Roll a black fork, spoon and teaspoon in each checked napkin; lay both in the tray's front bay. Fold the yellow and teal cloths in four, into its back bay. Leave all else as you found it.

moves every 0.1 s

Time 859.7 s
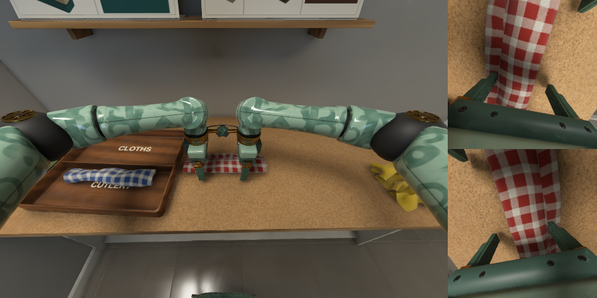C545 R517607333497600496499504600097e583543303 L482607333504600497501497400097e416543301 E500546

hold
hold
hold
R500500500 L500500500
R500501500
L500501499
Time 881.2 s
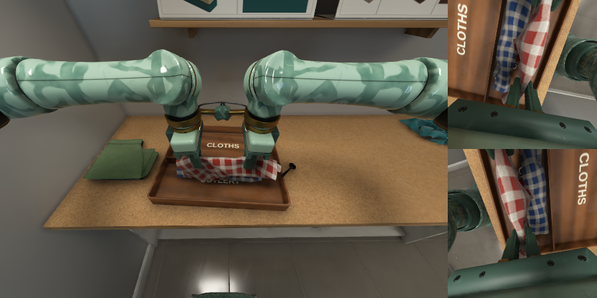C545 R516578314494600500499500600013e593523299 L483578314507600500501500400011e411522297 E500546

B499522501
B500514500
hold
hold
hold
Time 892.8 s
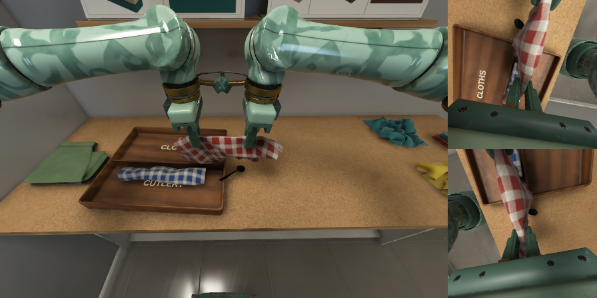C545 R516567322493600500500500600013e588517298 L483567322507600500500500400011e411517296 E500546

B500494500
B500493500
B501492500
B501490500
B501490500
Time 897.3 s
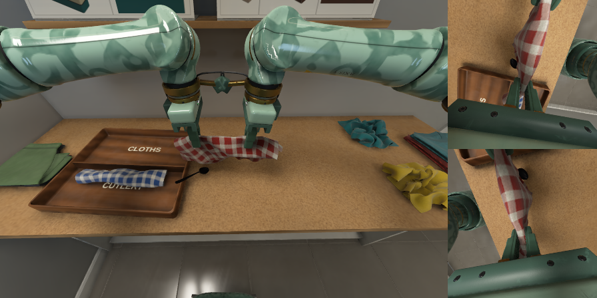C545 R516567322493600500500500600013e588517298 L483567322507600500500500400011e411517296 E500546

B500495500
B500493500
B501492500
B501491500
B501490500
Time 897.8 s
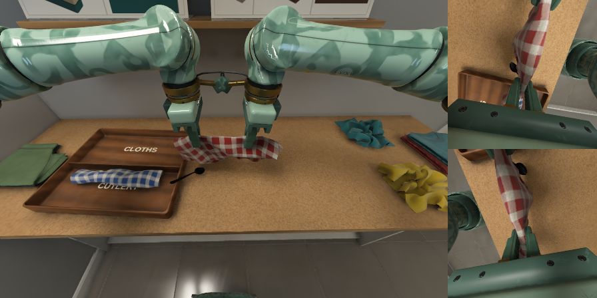C545 R516567322493600500500500600013e588517298 L483567322507600500500500400011e411517296 E500546

B500490500
B500490500
B501489500
B501489500
B501489500
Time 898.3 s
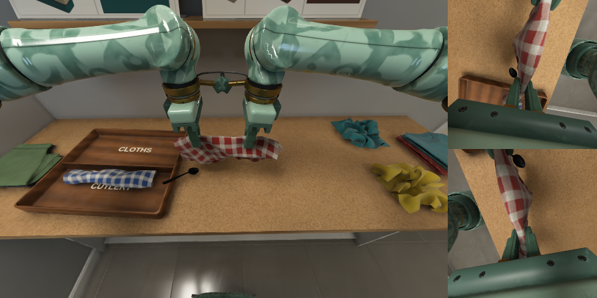C545 R516567322493600500500500600013e588517298 L483567322507600500500500400011e411517296 E500546

B500490499
B500490500
B501491500
B501492500
B500493500
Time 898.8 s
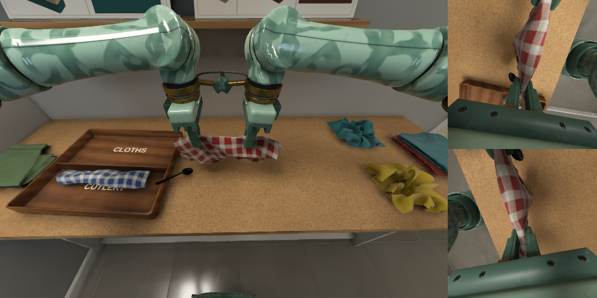C545 R516567322493600500500500600013e588517298 L483567322507600500500500400011e411517296 E500546

B500494500
B500496500
B500497500
hold
hold
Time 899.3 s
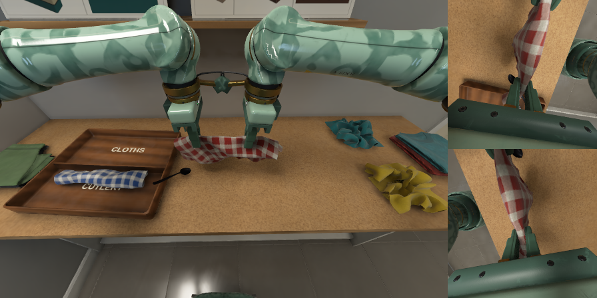C545 R516567322493600500500500600013e588517298 L483567322507600500500500400011e411517296 E500546

B501499500
B501497500
B500495500
B500494499
B500493499
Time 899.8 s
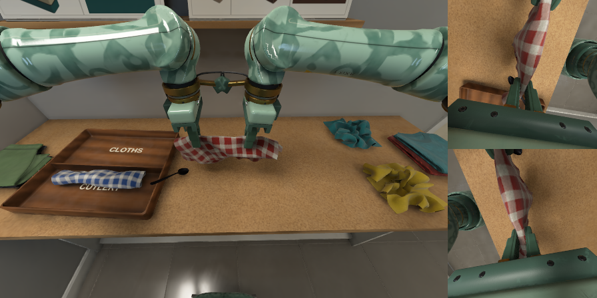C545 R516567322493600500500500600013e588517298 L483567322507600500500500400011e411517296 E500546

B501491500
B501490500
B501490500
B500490500
B500489500
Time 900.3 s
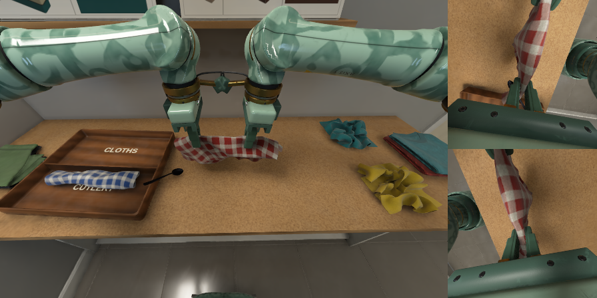C545 R516567322493600500500500600013e588517298 L483567322507600500500500400011e411517296 E500546

B501489500
B501490500
B501491500
B500491500
R500499499 B500492500
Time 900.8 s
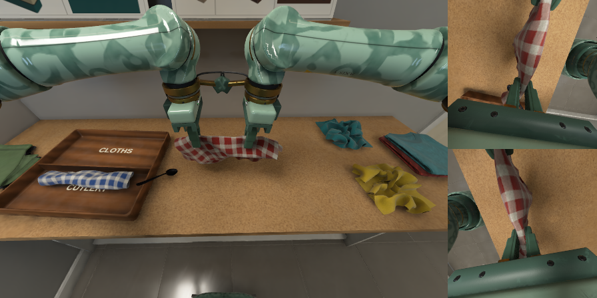C545 R516567322493600500500500600013e588517298 L483567322507600500500500400011e412517296 E500546

B500494500
B501496500
B501497500
hold
hold
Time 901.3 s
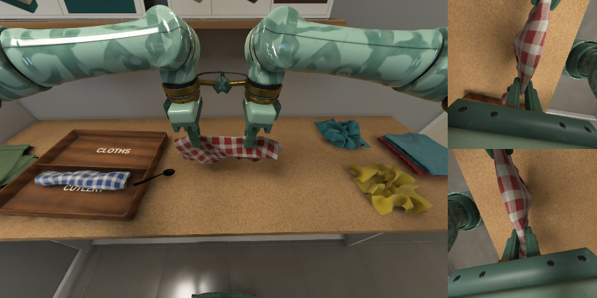C545 R516567323493600500500500600013e588517298 L483567322507600500500500400011e411517296 E500546

hold
hold
hold
hold
hold
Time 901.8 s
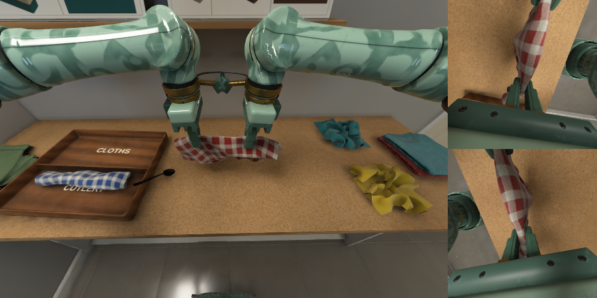C545 R516567323493600500500500600013e588517298 L483567322507600500500500400011e411517296 E500546

R502501505 L502501505
R504503512 L504503512
R505505516 L505505516
R504505517 L504506516
R504506516 L504506516
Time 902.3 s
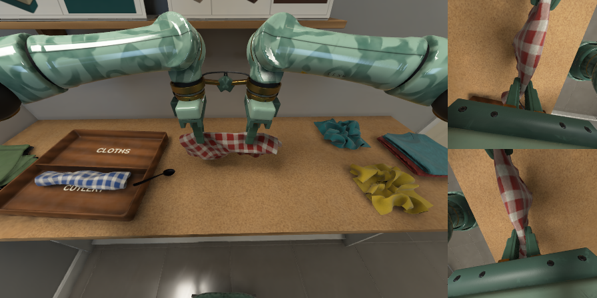C545 R518569329493600500500500600013e588519299 L485569329507600499500499400011e415519298 E500546

R504507517 L504507517
R504508518 L505508518
R504508518 L504509518
R503509518 L503509518501499500500
R503510519 L502509519
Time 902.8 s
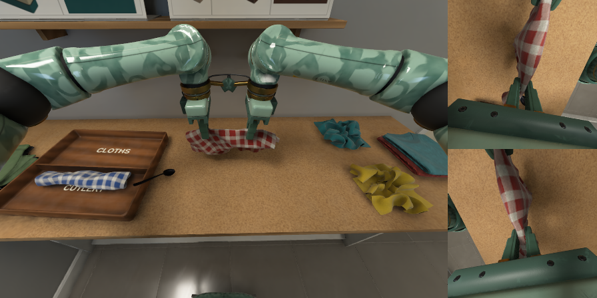C545 R520574339493600499500500600013e586524301 L487574339507600500501500400011e420523301 E500546

R502511519501499500500 L502511519
R501511520 L501512520501500500500
R500512521502500501500 L500512521502500500500
R500513523 L500512523503500500500
R500515522503500500500 L500514522503500500500
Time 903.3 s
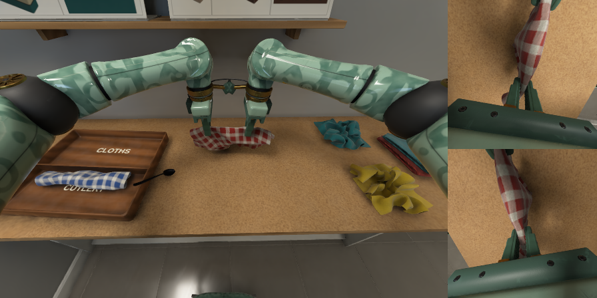C545 R520581350493600501499499600013e581530303 L487581350507600502501502400011e426529303 E500546

R500516520503500500500 L500516520503500500500
R499516515503500500500 L500517515503500500500
R499517510503500500500 L500517510
R499518503 L500519502
R500520496 L500520496501500500500
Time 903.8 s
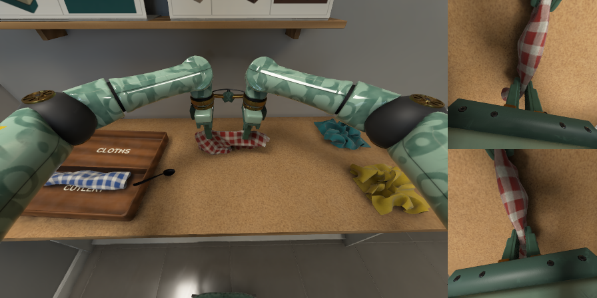C545 R520591356493600505499495600013e577536304 L487591356507600504501504400011e430535304 E500546

R501520492 L500520493
R500519490 L500519491
R500517489499500500500 L500518489499500500500
R500516488 L500516488
R500514488498500500500 L500514487498500500500
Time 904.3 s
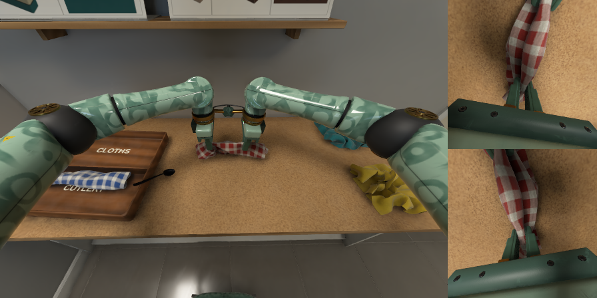C545 R520601351493600504499496600013e580542303 L487601351507600504501504400011e427541304 E500546

R500512487497500500500 L500512487498500500500
R500510486497500500500 L500511487497500500500
R500510486497500500500 L500510487
R500507491 L500505491498500500500
hold
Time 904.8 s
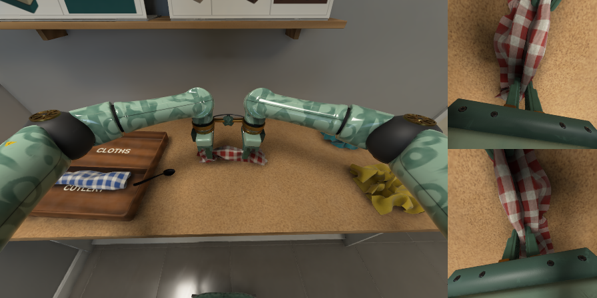C545 R520605346493600500499500600012e582545303 L487605345507600500501500400011e425544303 E500546

hold
L500500500
R500499499500500500497
hold
L500499499
hold
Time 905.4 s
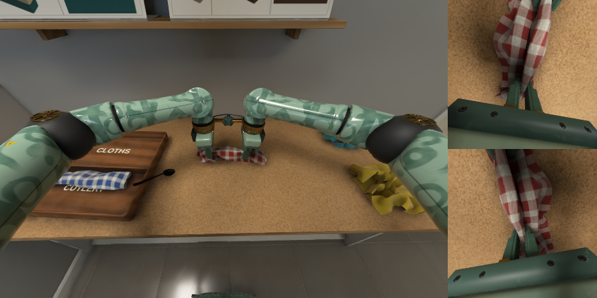C545 R520605345493600500499500600011e582545303 L487605345507600500501500400011e425544303 E500546

hold
hold
R500500497501500500500 L500500497502500500500
R500501495502500500500 L500502494
R500502493502500500500 L500502493503499499500
R500503493502500500500 L499502493
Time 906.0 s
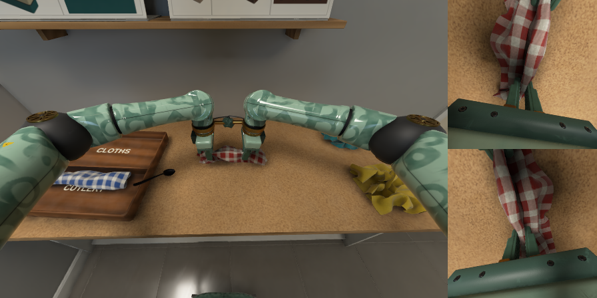C545 R520606344493600502499498600012e584545302 L487606344507600502501502400011e423544303 E500546

R500504492502500500500 L499502493503500500500
R501505492502500500500 L500503493
R501505494
hold
hold
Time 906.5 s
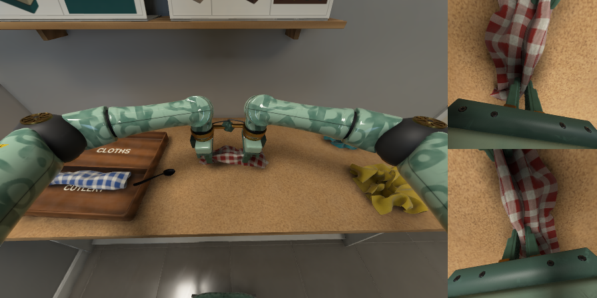C545 R520606342493600505499494600012e586545301 L487607341507600505501505400011e421545302 E500546

R500499500500500500500
hold
L500499499501500500500
R500500499 L500499499
R500499499
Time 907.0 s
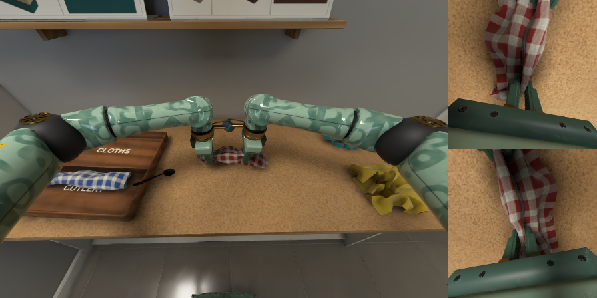C545 R520606342493600505499495600012e586545301 L487607341507600506501506400011e420544302 E500546

hold
hold
hold
hold
R500500500
hold
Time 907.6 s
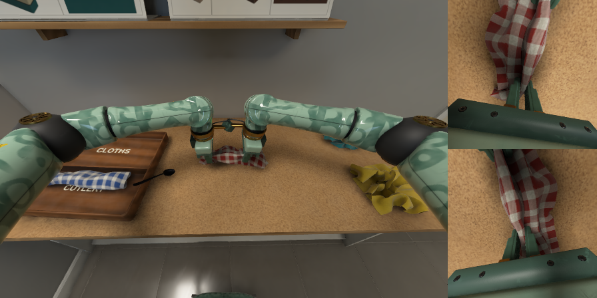C545 R520606342493600505499495600012e586545301 L487607341507600506501506400011e421544302 E500546

R500500500500500500511 L500499500500500500512
hold
hold
R500499499 L500500499
R500499499500500500512 L500500499500500500512
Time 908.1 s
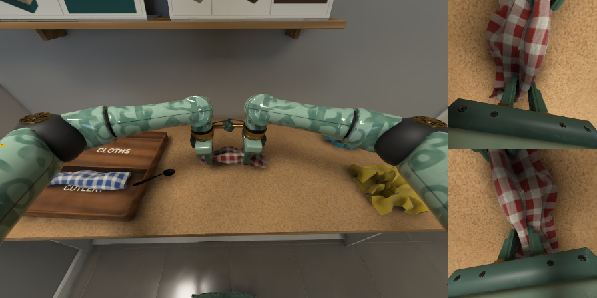C545 R520606342493600505499495600023e586545301 L487607341507600506501506400023e421544302 E500546

hold
hold
hold
hold
hold
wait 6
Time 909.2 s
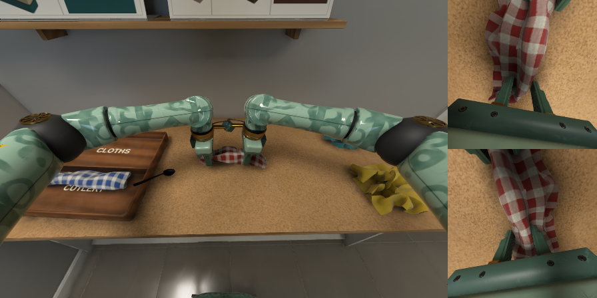C545 R520606342493600505499495600035e586545301 L487607341507600506501506400035e421545302 E500546

R500499499500500500511 L500499499500500500511
hold
hold
hold
hold
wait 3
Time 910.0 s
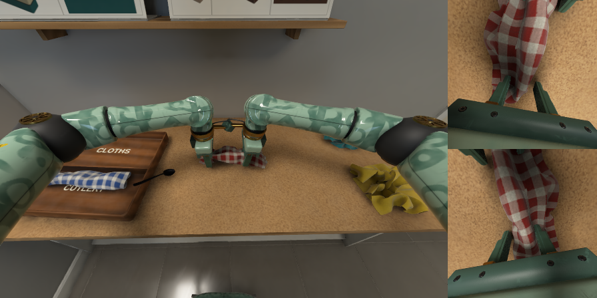C545 R520606342493600505499495600046e586545301 L487607341507600506501506400046e421544302 E500546

R501495498500500500503 L498492499
R503490496499500499504 L497484499499500501504
R505485496 L495478498
R507483497499500499500 L494478499499500502500
R509481500499500498500 L491479501499500502500
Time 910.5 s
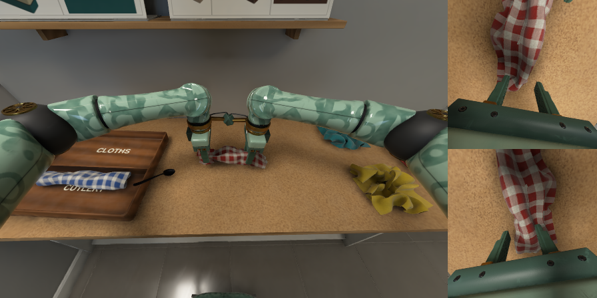C545 R523600341494600504499496600050e588541301 L485598341505600504501504400050e419540302 E500546

R510481503499500497497 L490480503499500502497
R513483507500500497500 L488482507499500503500
R514485510500500498497 L487484510500500503497
R515487512500500498500 L488487511500500502500
R514489512500500498500 L489489511500499502500
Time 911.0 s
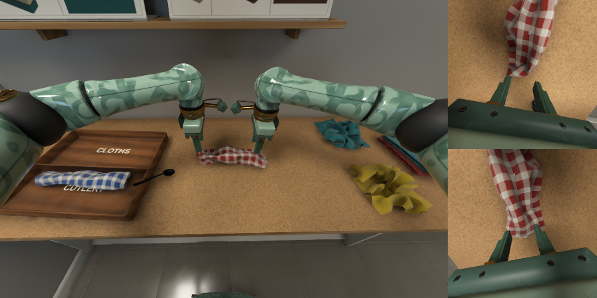C545 R529592346499600503499497600044e589536301 L478590346501600503501503400044e418534302 E500546

R509493508 L493494507
hold
hold
R499499499
hold
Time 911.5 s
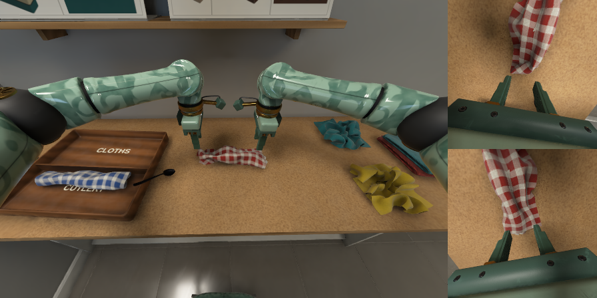C545 R531591347499600503499497600044e589535301 L477590347500600503502503400044e419533302 E500546

hold
R504502505500500499500 L498502503
R507505511499500499497 L495506507499501500497
R508508514 L494510509
R508510513499501500500 L495512508499500500500
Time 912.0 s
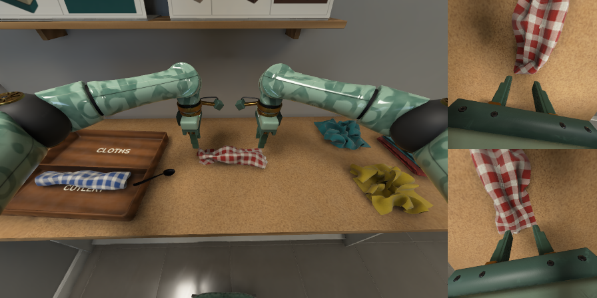C545 R534593352500600502499498600041e587536301 L475593350500600502501502400041e419535302 E500546

R507512510499500500500 L496513506498500500500
R505514508499500500500 L497514505
R503516506 L498517504
R502518504 L499519502
R501518502 L499518501
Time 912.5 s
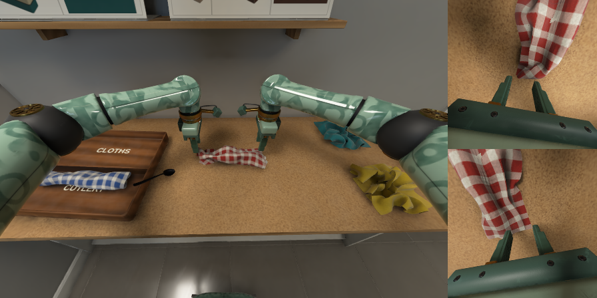C545 R536602355500600500499500600041e585542302 L474602352500600500501500400041e421540302 E500546

R500518500 L500517500
R500516500 L500516500
R500513499 L500514499
R500508499 L500508499
hold
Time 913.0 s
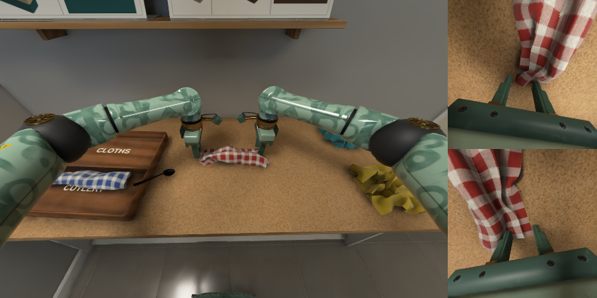C545 R536609355500600500499500600041e584546302 L474608352500600500501500400041e422545302 E500546

hold
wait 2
L500500500
R500501500 L500501500
R500502500 L500502499
R500502499 L500502499
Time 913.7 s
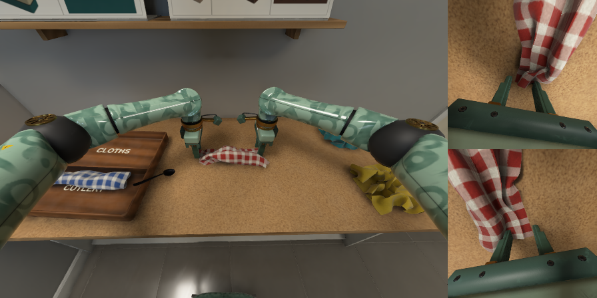C545 R536609356500600500499500600041e584547302 L474609352500600500501500400041e422545302 E500546

R500502499500500500494 L500502499500500500494
R500503499 L500502500
L500502500
L500503500
R500502500500500500495 L500503500500500500495
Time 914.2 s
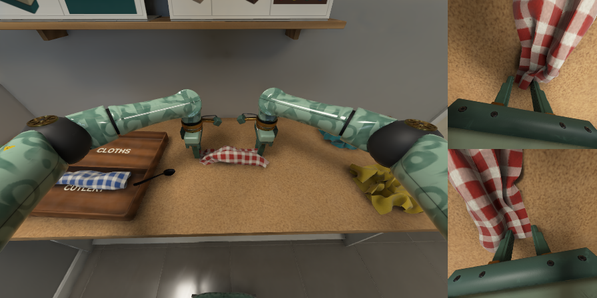C545 R536609356500600500499500600034e584547302 L474610352500600500501500400035e422546302 E500546

L500502500
R500503501500500500495 L500502501500500501495
hold
R500502501501500500494 L500502501500500500494
hold
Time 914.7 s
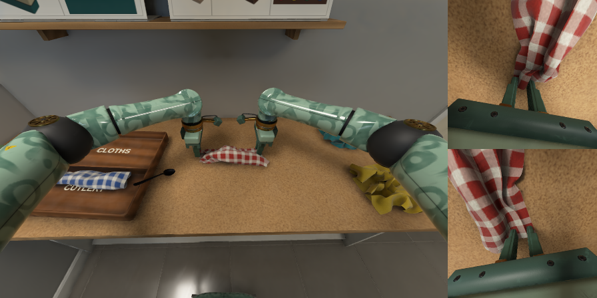C545 R536610356500600500499500600019e584547302 L474610352500600500501500400020e422546303 E500546

hold
hold
R501502501500500500494 L500502500501500500494
hold
hold
hold
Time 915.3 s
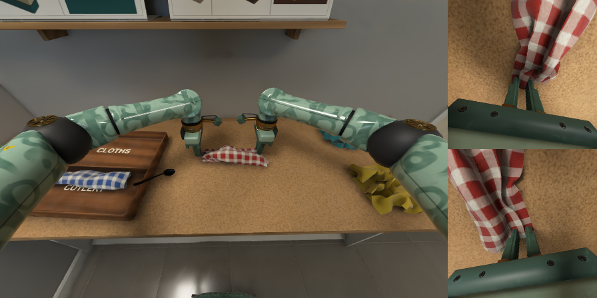C545 R536610356500600500499500600014e584547302 L474610352500600500501500400014e422546303 E500546

R500503500500501500496 L499503501500500501495
hold
R501502500 L500502500
L500502500500500500500
R501503500500500500497 L500502500500500500496
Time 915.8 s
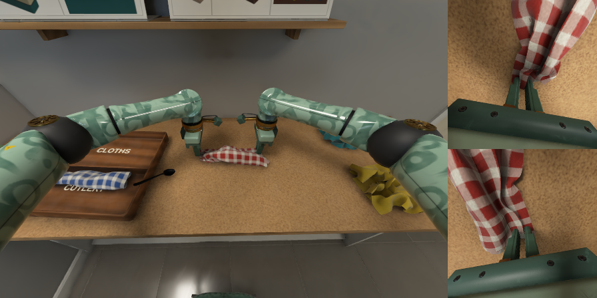C545 R536610356500600500500500600011e584547302 L474610352500600500501500400012e422546303 E500546

hold
R501502501501500500497 L500503500500500500504
hold
L500502499
hold
hold
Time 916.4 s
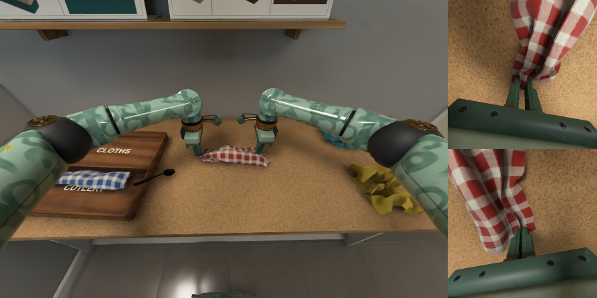C545 R536610356500600500499500600002e584547302 L474610352500600501501501400011e422546303 E500546

hold
L500503500
R500502500500500499500
hold
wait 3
R501498499 L499498499
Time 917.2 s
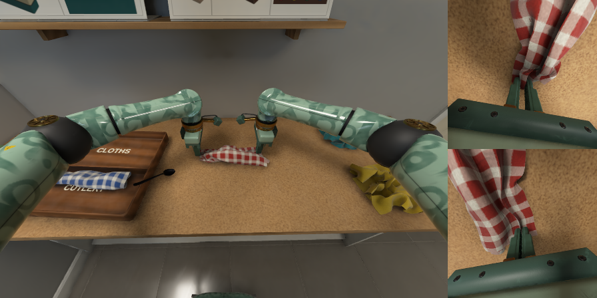C545 R536610356501600500499500600002e584547302 L474610353500600500501500400011e422546303 E500546

R501494498500500501500 L499493497
R501490497 L499489496
R500487495 L499487495499500500504
R500487494500499500500 L499487495
R501488493 L499488494
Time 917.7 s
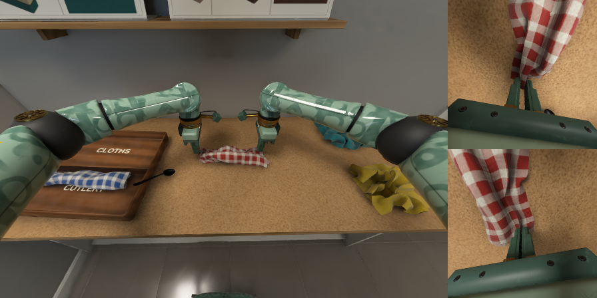C545 R536604353500600501499499600002e586544301 L474604350500600500501500400010e420543302 E500546

R501488492 L500487493
R501487490 L500487491
R501487488 L499487490
R501488488 L499488489
R500489487 L499489488
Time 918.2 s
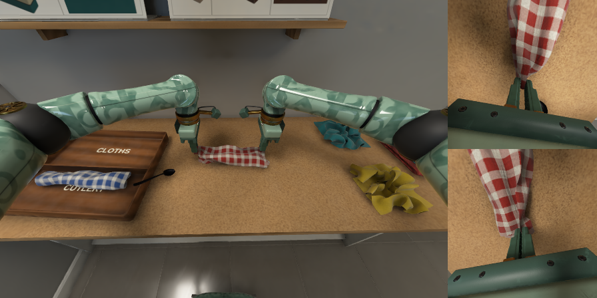C545 R536599349500600501499499600002e591540300 L473598346500600500501500400010e417539301 E500546

R501489487499500500500 L499490488
R501490487 L499491488
R500491486 L500492488
R500492486 L500492488
R500493486 L499492488
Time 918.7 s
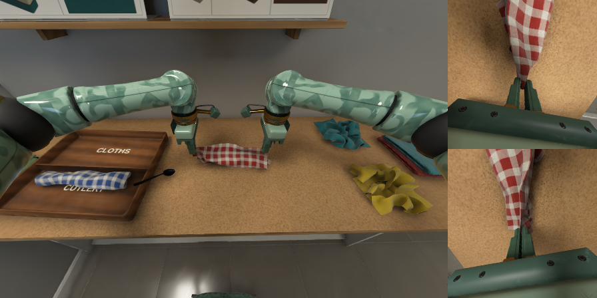C545 R537594342500600500499500600002e595537298 L473594340500600500501500400010e413535300 E500546

R501494487 L499493488
R501494488 L500495489
R500495488 L500495490
R500496489 L500496490
R500497493 L500497493
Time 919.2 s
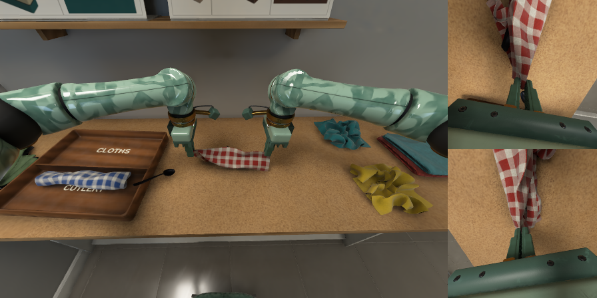C545 R537591336500600500499500600002e598535297 L473591334500600500501500400010e410533299 E500546

hold
R500500499
hold
hold
hold
R500500494 L499500494
